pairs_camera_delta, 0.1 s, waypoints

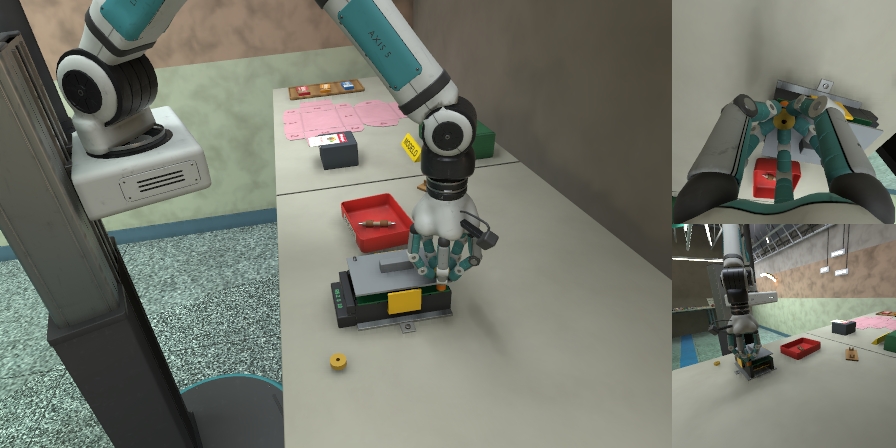R 179 77 728, 9 84 53, -85 -21 48, 21, tips 0 -19 147, 18 -6 146, 11 15 146, -10 15 147, -17 -6 147. Base. Camera 555, -9 -85 -52

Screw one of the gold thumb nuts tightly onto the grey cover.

position x=+0 y=+0 z=+0 rotation rx=+1.8 ry=+18.4 rz=+11.5 grip=-15 thumb thumb_x=+0 thumb_y=+8 thumb_z=-4 index index_x=-10 index_y=+3 index_z=-5 middle middle_x=-7 middle_y=-9 middle_z=-6 ring ring_x=+6 ring_y=-10 ring_z=-6 little little_x=+12 little_y=+4 little_z=-6 | base forward=+0 left=+1 turn_left=+0.0
